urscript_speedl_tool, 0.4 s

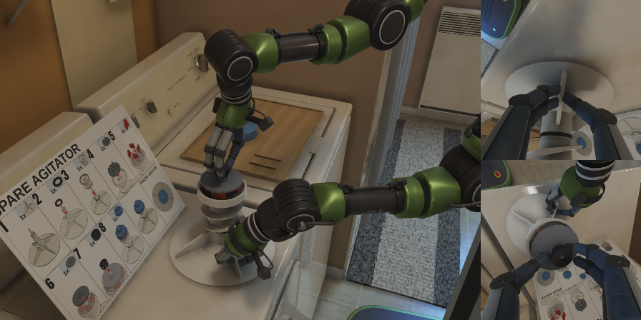R -28 551 799, -20 94 -27, -44 -33 -84, 37, tips 0 -27 146, 12 26 147, -12 26 147. L 1 737 723, -18 89 42, -92 0 -40, 0, tips 0 9 145, 12 -7 146, -12 -8 146. Base. Camera 776, 1 56 83, 100 -1 0

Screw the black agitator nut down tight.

speedl(in_tool([-0.004, 0.003, -0.001, -0.01, 0.48, -1.94]), a=5) # right
rq_move(182) # right
set_thumb([0.000, 0.000, 0.000]) # right
set_index([0.000, 0.000, 0.000]) # right
set_middle([0.000, 0.000, 0.000]) # right
speedl(in_tool([0.000, 0.000, 0.000, 0.00, 0.00, 0.00]), a=5) # left
rq_move(254) # left
set_thumb([0.000, 0.000, 0.000]) # left
set_index([0.000, 0.000, 0.000]) # left
set_middle([0.000, 0.000, 0.000]) # left
set_base([0.000, 0.000, 0.000])
